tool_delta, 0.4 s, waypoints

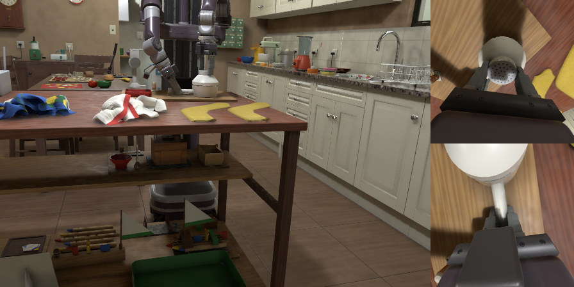R -153 201 1608, 51 85 11, 20 0 -98, 25. L -38 109 1632, 1 100 0, 64 0 -77, 57. Base. Camera 1091, 1 26 97, 100 -4 0

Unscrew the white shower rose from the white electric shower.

R500500500500500500475 L500500500500499432490 B500500500
